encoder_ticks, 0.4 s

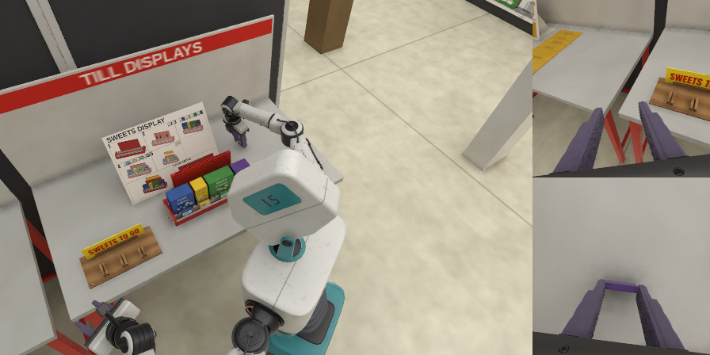R joints 95 51 -103 47 -93 89 106, 539 -561 882, -7 -20 -98, -94 33 0, 45. L joints 88 97 -66 135 -111 63 44, 477 380 1087, 82 0 -57, 0 -100 0, 51. Torso joints 320. Base. Camera -47 448 2108, 25 -56 -79, -89 -46 5
3126,2626,876,2587,990,3056,3252,45,3044,3147,1296,3579,790,2762,2553,51,320,0,0,2048

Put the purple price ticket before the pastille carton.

3162,2663,877,2658,979,3085,3258,32,3045,3148,1297,3580,790,2762,2553,51,320,0,0,2048
